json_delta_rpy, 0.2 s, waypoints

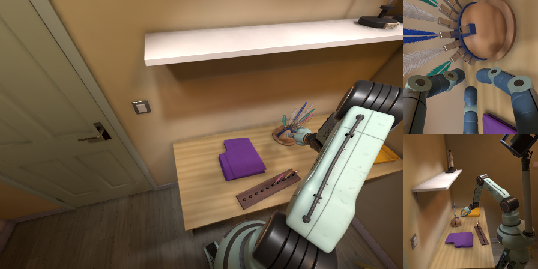R 363 -559 158, 66 -37 -65, -31 66 -69, 18, tips 0 -17 147, 15 8 146, -15 9 146. Base. Camera 42 179 834, 60 -26 -76, -40 -92 0

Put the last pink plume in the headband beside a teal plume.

{"arm": {"position": {"x": -44.1, "y": 26.4, "z": 6.0}, "rotation": {"roll": 3.7, "pitch": -1.6, "yaw": 1.4}, "grip": 0.15, "thumb": {"thumb_x": 0.0, "thumb_y": -0.2, "thumb_z": 0.4}, "index": {"index_x": 0.7, "index_y": 0.5, "index_z": 0.7}, "middle": {"middle_x": -0.7, "middle_y": 0.4, "middle_z": 0.6}}, "base": {"forward": -0.1, "left": 0.1, "turn_left": 0.0}}
